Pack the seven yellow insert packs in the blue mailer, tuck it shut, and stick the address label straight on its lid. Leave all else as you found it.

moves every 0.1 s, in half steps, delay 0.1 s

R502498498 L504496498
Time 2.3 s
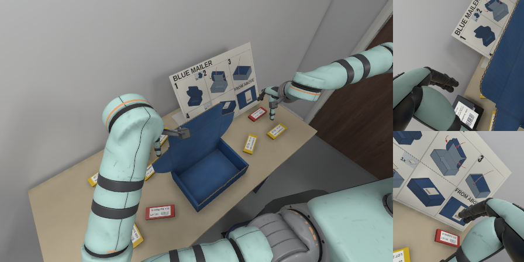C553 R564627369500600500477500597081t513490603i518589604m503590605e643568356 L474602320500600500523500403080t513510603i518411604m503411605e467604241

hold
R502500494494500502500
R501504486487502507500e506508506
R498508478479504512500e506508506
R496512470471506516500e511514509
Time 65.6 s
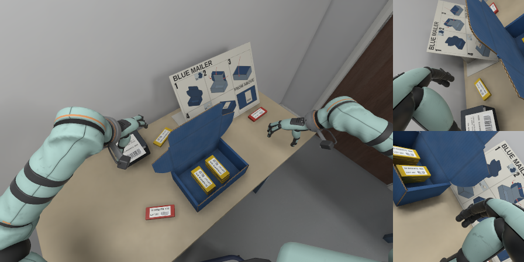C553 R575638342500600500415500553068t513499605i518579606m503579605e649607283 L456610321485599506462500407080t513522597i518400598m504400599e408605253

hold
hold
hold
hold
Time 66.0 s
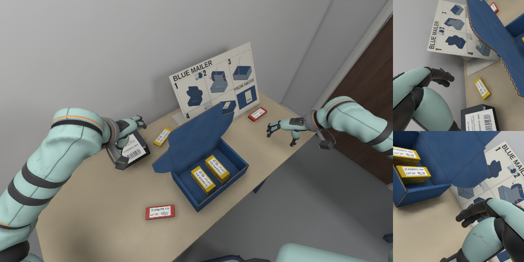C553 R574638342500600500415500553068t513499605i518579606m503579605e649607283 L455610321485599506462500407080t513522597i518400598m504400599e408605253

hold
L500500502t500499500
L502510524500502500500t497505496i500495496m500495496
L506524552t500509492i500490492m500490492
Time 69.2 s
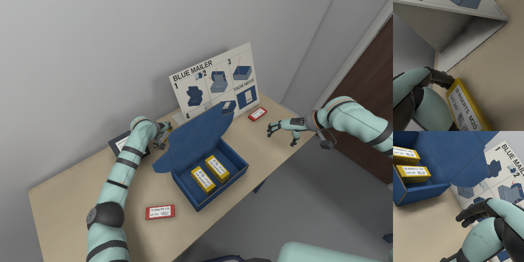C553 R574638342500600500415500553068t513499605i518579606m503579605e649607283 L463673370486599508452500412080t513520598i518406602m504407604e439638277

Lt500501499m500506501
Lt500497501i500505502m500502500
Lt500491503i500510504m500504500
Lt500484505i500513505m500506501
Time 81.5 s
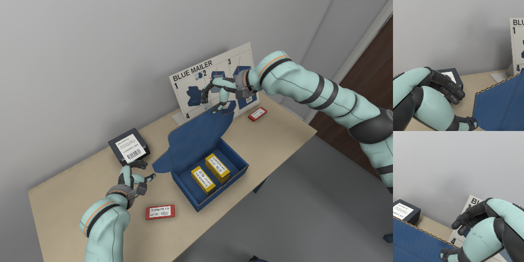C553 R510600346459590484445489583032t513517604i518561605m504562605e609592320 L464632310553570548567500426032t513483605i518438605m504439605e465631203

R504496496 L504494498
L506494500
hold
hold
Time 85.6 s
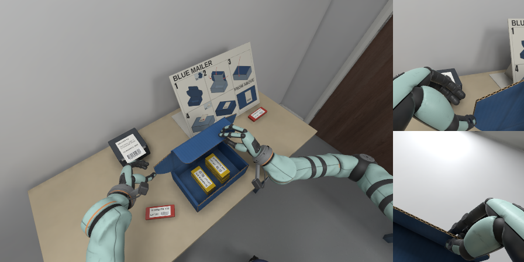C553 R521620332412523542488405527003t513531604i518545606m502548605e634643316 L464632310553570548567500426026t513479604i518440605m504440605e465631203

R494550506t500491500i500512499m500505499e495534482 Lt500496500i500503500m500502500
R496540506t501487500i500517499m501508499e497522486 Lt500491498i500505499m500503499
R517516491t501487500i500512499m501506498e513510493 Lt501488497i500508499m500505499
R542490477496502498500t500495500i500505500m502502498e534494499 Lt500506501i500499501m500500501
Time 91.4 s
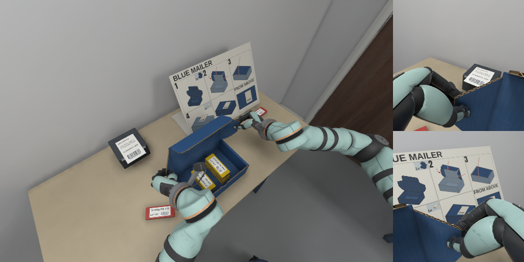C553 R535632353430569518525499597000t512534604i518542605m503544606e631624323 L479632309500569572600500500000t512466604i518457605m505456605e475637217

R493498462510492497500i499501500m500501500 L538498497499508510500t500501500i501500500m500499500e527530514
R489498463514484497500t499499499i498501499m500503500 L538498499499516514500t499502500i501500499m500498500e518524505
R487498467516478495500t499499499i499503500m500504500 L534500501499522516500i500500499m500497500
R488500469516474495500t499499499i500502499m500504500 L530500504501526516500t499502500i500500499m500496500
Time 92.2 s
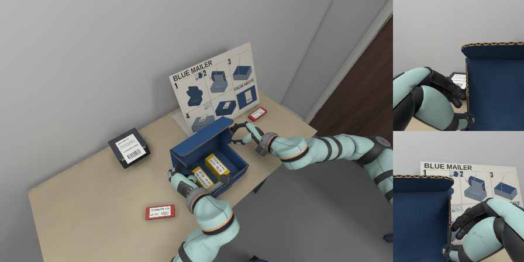C553 R530633341429569514497478597025t513520604i518560605m504555605e634626322 L492633310504570572594522473025t513480604i518440606m505444606e477642216

R491498485510486499500t500491500i499516496 L514500503501514508500t500509500i499485497
R495500486506490500500i500509498m500508500 L512500499500510506500t500502501
R497500488504492500500t501501500i500502500 L512498499500510504500i501498500
R497498488504492500500i501497502 L510498499500508504500i501502501
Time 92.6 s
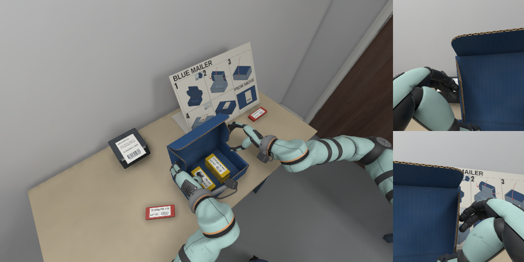C553 R529634338429569511487472595054t512508604i516580600m504569605e635626322 L495634311507570571589528464054t512492604i516421602m504431606e475641215

R497498492i501496503 Li501505502
Ri501493504 Li501507502
R500498496i501492503 Li501509502
Ri502491503 Li502509502
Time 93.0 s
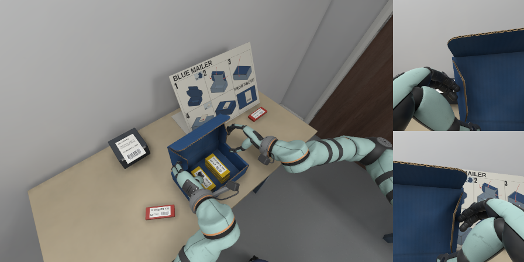C553 R529634337428569510485471594052t513509604i516578603m504569605e636627322 L496634311508570571588529462052t512492605i516423604m504430606e475640214

Ri502491502 Li502508502
Ri502492501 Li502507501
Ri502493501
hold
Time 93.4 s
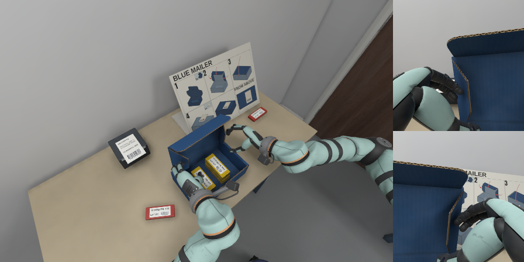C553 R528634337428569510485471594048t513509604i518569606m504569605e636627322 L496634312508570571588529462048t512492605i518431606m504430606e475640214

hold
L502498498
Li501501500
R504496502i500500499 L498498494500502500500
R525496514500498498500 L478496478i501500500e478490474
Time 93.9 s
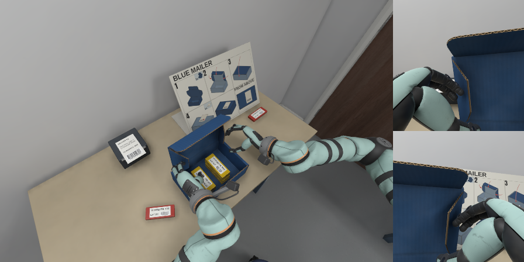C553 R528634337428569510485471594047t513509604i519567606m504569605e636627322 L496634311508570571588529462047t512492605i518433606m504430606e475640214

R544492529502494494500i500501499e552468498 L459492463496506502500i500499500
R543480543502478480500i500502499 L445478466483522507500
R540470553501462468500i499502500 L436468473471538508500i499498500
R541476559500452470500 L430478473468548506500
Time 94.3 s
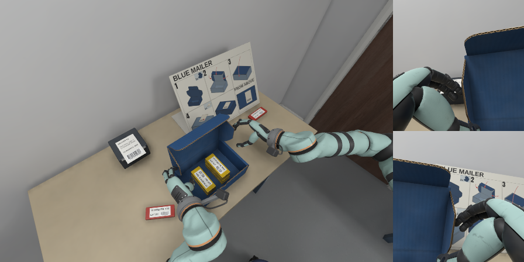C553 R536633344433574505475472593047t513509604i518567605m504570605e645619321 L488632306511574566584529453047t512492605i519432606m504430606e467635205

R537486565494448476500 L428488478476552500500
R513494569481452491500i500501500 L430496503487548483500
R484500572468458506500 L434500533497542466500
R463504565461462515500 L444506553505538458500
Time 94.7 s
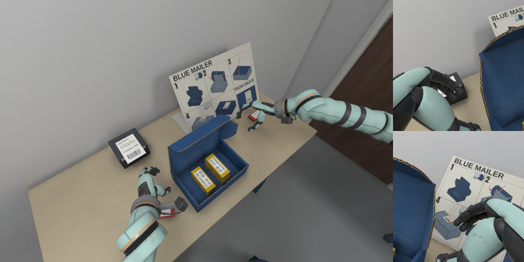C553 R543630357450583478439484578048t513509604i518569605m504570605e647610321 L474630302534584544561516422048t512492605i518431606m504430606e461624196

R453508544457466517500 L464508557506534453500
R446508498461470517500 L510508551507530457500
R447508458469476514500 L551508540507524465500
R462502445481486508500 L564502523504514478500
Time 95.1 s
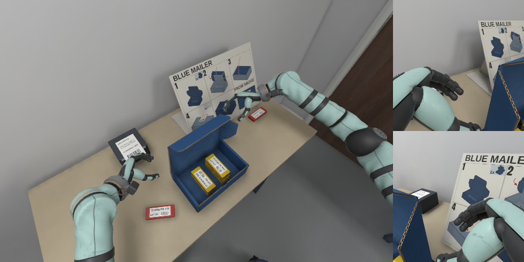C553 R532632365452565441421498561048t513509604i518570605m504570605e622617324 L468632314569565532540502409048t512492605i518431606m504430606e467627210

R474498446492496503500 L561498513
R474496454 L549498514500502498500
R473498468498500500500 L537498517t501499500
R483498483t501500501 L519498513
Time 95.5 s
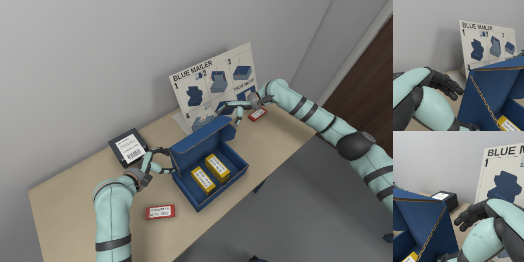C553 R525633354454557432418500557048t512509604i518570605m504570605e619621323 L481632319577557527534499406048t511492605i518431606m504430606e471629216

L506498504t502499500
hold
hold
R511504483509500507500 L513504485511498507500
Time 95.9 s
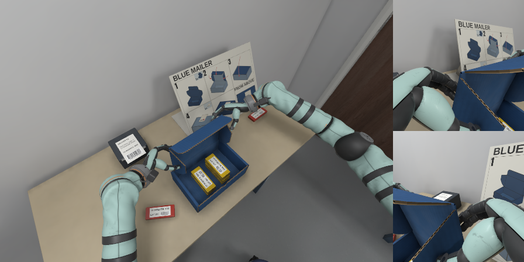C553 R522633352454557432417501556049t512509605i518570605m504570605e618621323 L483633321578557527534499406048t512492605i518431606m504430606e472629217

R520512470519500515500 L522510472519498515500
R525516464523500518500 L527516466521500516500t502498500
R525518464524500520500 L529520466523502518500
R523524466524500520500 L526526468523500518500
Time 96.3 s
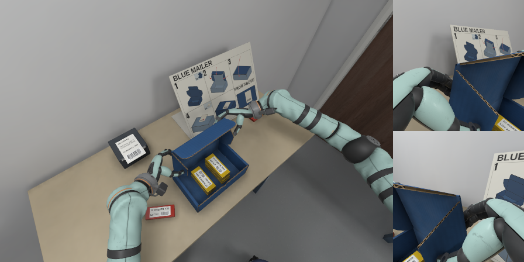C553 R526636347449560439418487556048t513509605i518570605m504570605e628626322 L487635317572560535534513407048t513491605i518430606m504430606e470636210

R522530468523500518500 L524530470523500518500
R520534472523498518500t501500499 L522534472525502518500
R518536477523498518500i500499500 L520536476523502518500t500500499
R515532481519500517500 L517534481519500517500
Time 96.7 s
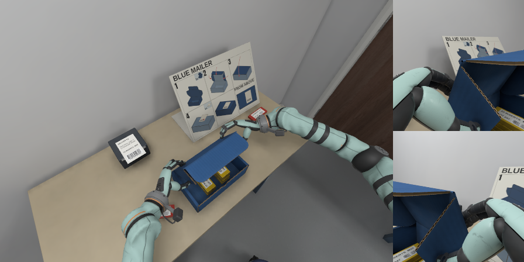C553 R530642341440563451421465551049t513509605i518571605m504570605e639636319 L491642311563562546530535411048t514490605i518429606m504429606e471647200

R509526485515500513500 L511528487517500511500i500503499m499502499
R505516492509500507500i500498500 L506518494508500505500m499503499
Rt501502500 Lt501500500m499504499
Rm499498500 Lt501500501i499502500
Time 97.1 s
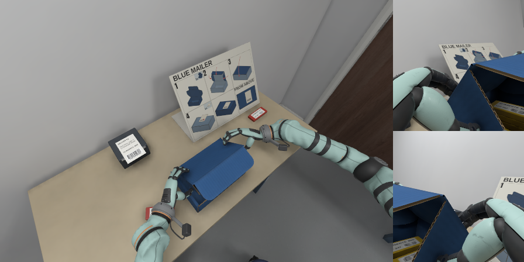C553 R532648339434562458426451546050t512508604i518570605m504571605e643645314 L493647308557562554527549417049t513491604i518430605m503428605e474655195

Ri500499501 Lt501499501m500504500
Rt501502501 L500498496
Rm500497501 L489482485498502502500m500504500
L482464471496502506500
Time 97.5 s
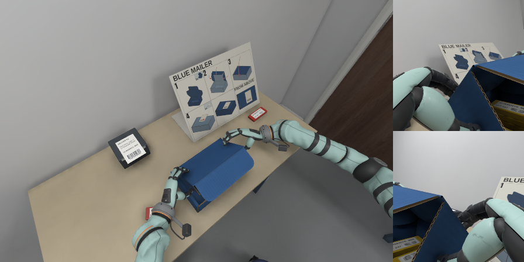C553 R532648339434562458426451546050t513508604i518570606m503571605e643645314 L493648308557562554526549417049t512492604i518430605m503429605e474655195

Rt501503500m500497500 L491446465494508523500
Rt500504499m500498499 L507438465489514541500i500499500m500499500e466436503
Rt500509499i500497499m500497499 L520442470486516549500m500498500
Rt500513499i499494499m500495499 L526446476484516551500t499500500
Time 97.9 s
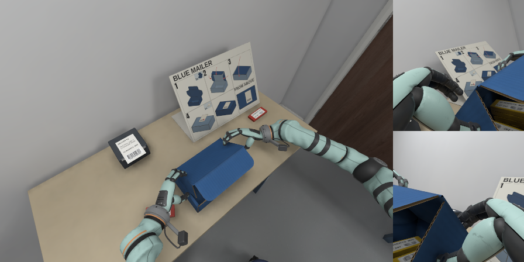C553 R532648339434562458426451546048t513509605i518570606m503571606e643645314 L492638301548574548513548413046t513491605i517432605m503433605e467645192

Rt501509499i500495499m500496499 L532448477484514553500
Rt501503500i500498500m500497500 L539452481486508551500
Rt501498500i500499500m500498500 L554464496493488541500
Rt501496500i500501500m500499500 L567478509502466528500
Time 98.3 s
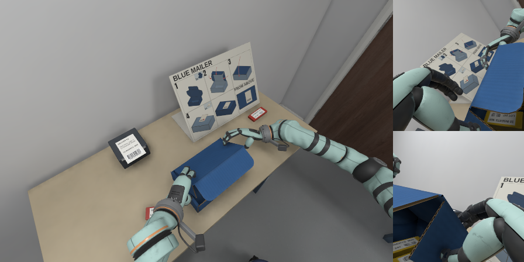C553 R532648339434562458426451546040t512517604i518568605m503570605e642645314 L497628296518592535487538408047t513491605i517431605m503431605e462627197

Rt501495501 L566490519511456513500e523494566
Ri500501500m500499500 L556496522516456503500
Rt501497500i500501500 L541498517514464501500
Rt501498500m500499500 L529498510510476499500
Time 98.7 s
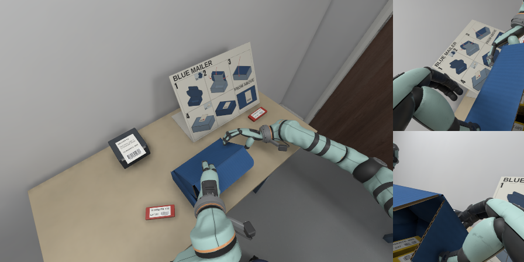C553 R532648339434562458426451546046t512512604i518570605m503571605e643645314 L510626300495590542510543410047t512491605i517431605m503431605e466624210

L516500503506488500500
Rt501498500
Ri500501500
hold
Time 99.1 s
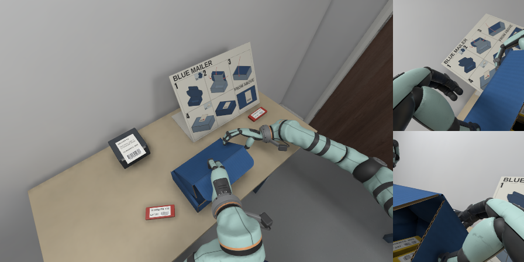C553 R532648339434562458426451546048t512510604i518571605m504572605e643645314 L514626302489588546520547414047t512491605i517431605m503431605e470625216

hold
Rt501502500i500498500m500498500 L500496498
Rt501504500i500497500m500497500 L500508496
L502528494504500500500
Rt501504500i500497500m500496500 L498540498
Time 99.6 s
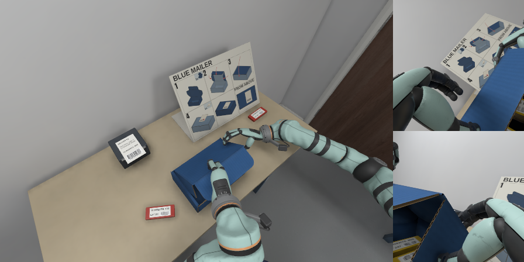C553 R532648339434562458426451546048t512511604i518571605m504572605e643645314 L514628302490588546520547414047t512491605i517431605m503431605e470626216

Rt500502500i500498500 L492542507498500500500
R502496498t500501500m500497500 L489538513490500499500
R506492502t501500500i499500500 L487532517484500495500
R508488505t501501500i500499500m500498500 L487524515486500495500
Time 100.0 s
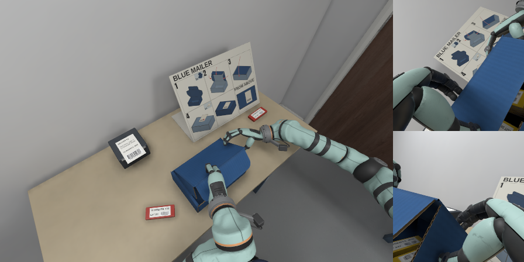C553 R533648339434562458426451546045t512512604i518569605m504569605e643645314 L512637304490590542520544412049t513492605i517430605m503431605e471631214

R510486505t501497500i500501500m500501500 L491516511492500499500i501501501
R512486505 L491512511492500499500i501502501
R515486507 L489510511490500499500t499498500
R519482511 L491510511488500497500t499493500i500506500m500502500
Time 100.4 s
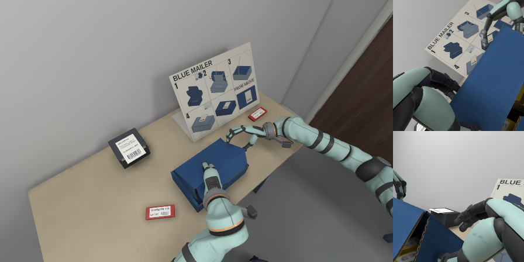C553 R535646341434562458426451546048t512509604i518570605m504569605e644644315 L510641307492593535521536409051t514494605i518428605m503431605e471630216

R525480512 L489510513486500497500t499491500
R527480512 L491510511
R529478512 L496512502
R529480512e516486501 L500516494506500502500
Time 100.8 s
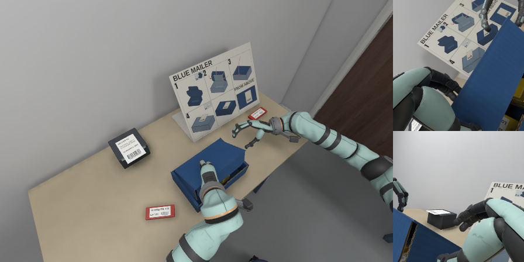C553 R541642344434562458426451546048t513509604i518570605m504570605e647642315 L509643309494596528522529407050t514494605i518430605m503432605e472628218

R527482510e514486501 L503520490514500505500
R523484508e512490501 L505520486518500505500
R519486507 L507518483520500504500
R514486505 L507514483518500505500m500502500
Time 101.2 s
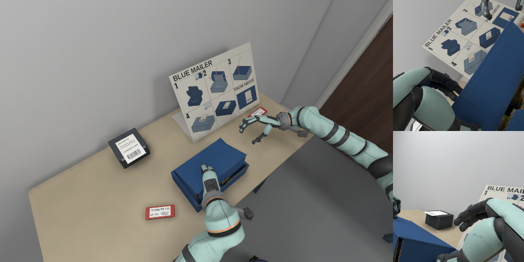C553 R547639346434562458426451546048t513509604i518570605m504570605e651639314 L510647308491592539521540411049t514492605i518429605m503431605e472634214

R512488501 L507508485514502503500
R508492499 L505504490508502501500
R504494498 Lt498495500i499506500
Lt498495499m501504499
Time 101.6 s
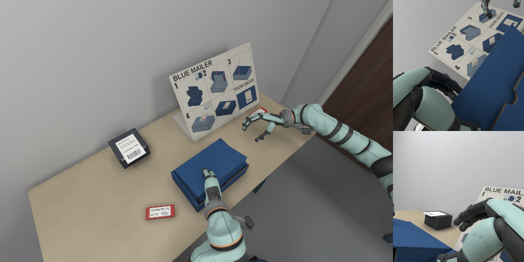C553 R549637347434562458426451546048t513509604i518570605m504570605e653638314 L511649306490588547520548415049t514491605i518429605m503430605e472640210

L502498496
hold
Lm500503500
Lm500502500
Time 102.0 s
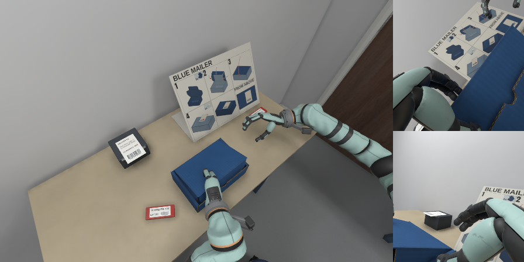C553 R549637348434562458426451546048t513509604i518570605m504570605e653638314 L511649306490588547520548415048t514491604i517430606m504431605e472640210

R500496494 Li501505500
Lt499496500i501504500m500501500
R498496496 Lt499497500i501503500
Lt498498500
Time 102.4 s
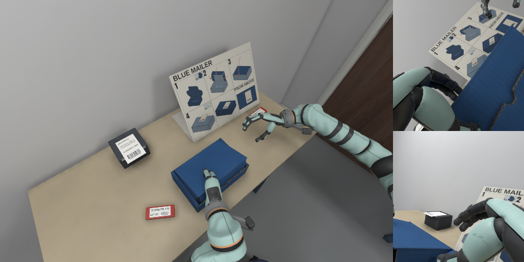C553 R549637347434562458426451546048t513509604i518570605m504570605e653638314 L511649306490588547520548415048t514492604i517430606m504431605e472640210

Li500503500
Lt498496500m500502500
Lt499496500
L503498492506500502500t500499500i500501500m500501500
L509496485514500503500t500501500i500499500m500499500
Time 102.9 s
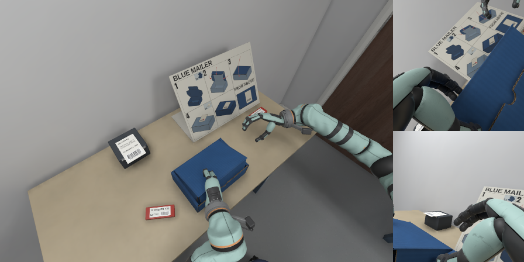C553 R549637347434562458426451546048t513509604i518570605m504570605e653638314 L511648306490588547520548415049t514492604i517429606m503431605e472640210

L512502479516500505500t500502500i500498500m500498500
L514510477514500505500t500503500i500498500m500497500e502524480
L513524481t500503500i500499500m500498500e503522482
L509534485e505522484
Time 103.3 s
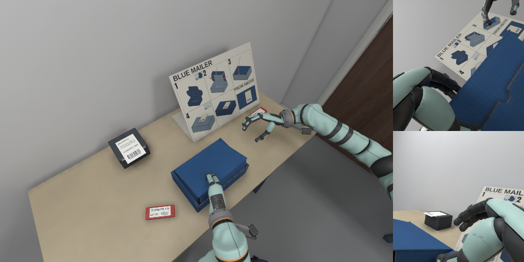C553 R549637347434562458426451546048t513509604i518570605m504570605e653638314 L513649303487582556518557420054t514493604i517426606m503428605e473645207

L507538489e507522485
L505536492e505520486
L504532494m500502500e505516490
L502522496i501502501m501503500e503510492
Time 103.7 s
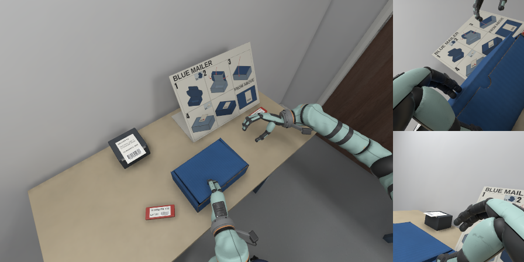C553 R549637347434562458426451546048t513509604i518570605m504570605e653638314 L515657301487581557518558421057t514495604i517425605m503425605e474650203

L500512498m501504500e500504496
Li501502500
L500502498500500500500m501506500
Li500503500
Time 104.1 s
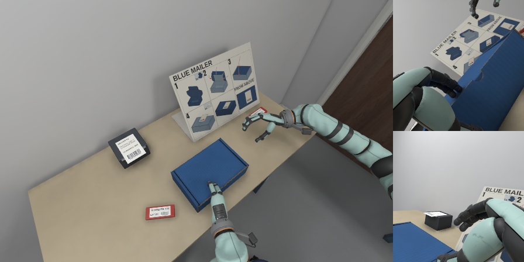C553 R549637347434562458426451546048t513509604i518570605m504570605e653638314 L515660300487581557518559421058t514495604i518425606m504424605e474651202

L500502500m500507499
R500496498502498500500t500503500i500497500m500497500 L500498498t499497500i499500500m500502500
R494498498510492501500t500509500i500492500m500492500 L499476490t499491500i500498500m500501500
R484500499518484505500t500513500i500488500m500488500 L497448482t499488500m500499500
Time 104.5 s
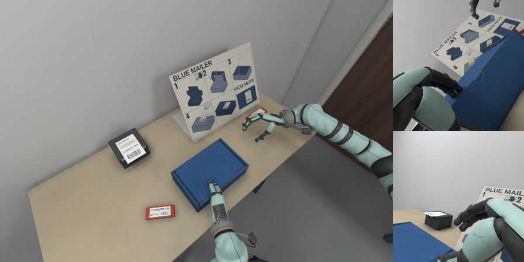C553 R549637347434562458425451545048t513509604i518569605m504569605e653638314 L515660300487581558518559421057t513495604i518425606m504425605e474651202

R476500498526476504500t500512500i500488500m500488500 L480422481504498500500t500489500e476462500
R472502498534470503500t500510500i500495500m500493500 L457414489508496499500t500499500i500503500m500503500e469452492
R470502498539466505500t500503500i500494500m500495500 L427444512514492499500t501491498i499511499m500508499e474466480
R468502499541466507500t500503500m500497500 L402480536518488501500t500498500i500502499m500505500e484486473
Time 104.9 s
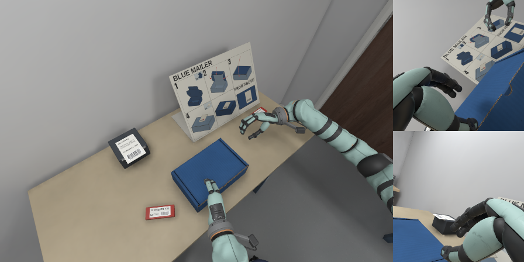C553 R545638348439568460421442521022t513522604i518557605m504556605e643641316 L510646298486579559519561423047t513484605i518424606m504425605e470644202

R468504499541466505500t500502499i500497499m500498499 L391500547520488500500i500504499m500507500e492498479
R468504499539468505500t501512497i499492498m500496499 L389502549522488502500t499500501i500505500m500510501e499504486
R459508495537470505500t500501500i500499500m500499500 L389502549524486502500i500511500m500507500e504510498
R453514490534472503500t501506499i500495499m500498500 L391504549524486502500i500505500m500505500e511514509
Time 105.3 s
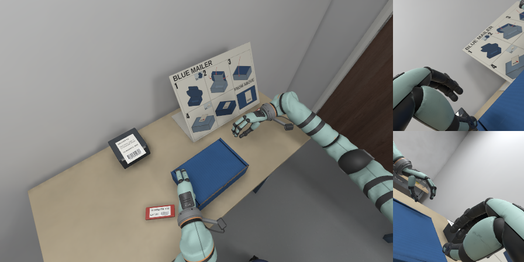C553 R538640348445577466424438482013t513527604i518552605m504553605e627638319 L487644308480570569526571435036t513482604i518431605m504434605e467643197

R455516487522484500500t500495502i500503501m500501501 L391506549522488500500i500505500m500503500
R461514485508496499500 L391506549522488500500t501493498i500504499m500503499
R479508490 L400522550520488502500t502482495i500511498m500506498
R496500496500500500500 L416540549516490503500t500499500i500500501m499500500e546534555
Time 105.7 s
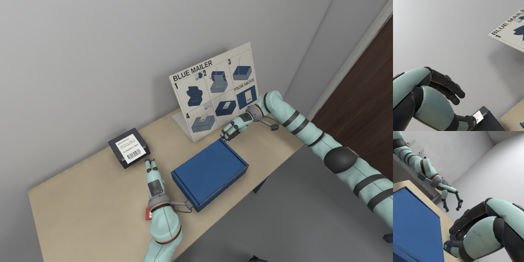C553 R527644346448581472429441462012t513527604i517551605m504553605e615636319 L462645320473558577531581450027t512480604i518439605m504440605e471646201

R502498498 L445550536510494501500t500507501i500498501m500499501
L472552524t499511502
L491534511500498500500
hold
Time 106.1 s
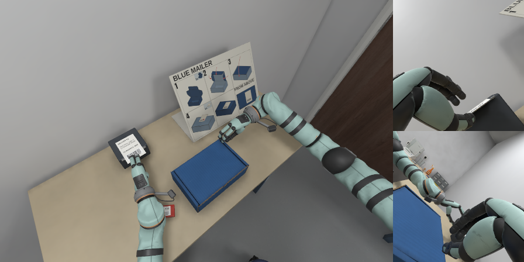C553 R527645346449581472429441462015t513525605i517553605m504553606e614636318 L448655329470552580532585458025t513479604i518441605m504441605e480652210

hold
hold
hold
hold
hold
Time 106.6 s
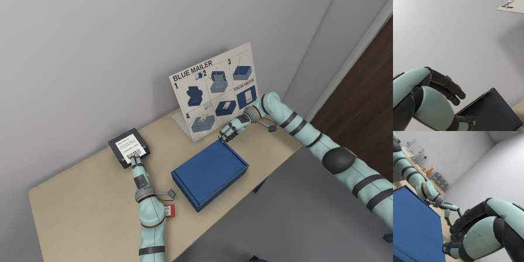C553 R527645346448581472429441462015t513525605i517553605m504553606e614636318 L448656329469552580533584458027t513481604i518440605m504441605e481653211

R502496498
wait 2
R502498498 L491496509t500498500i500503500m500503500
L482496522t500495500i500505500m500505500
L484494523
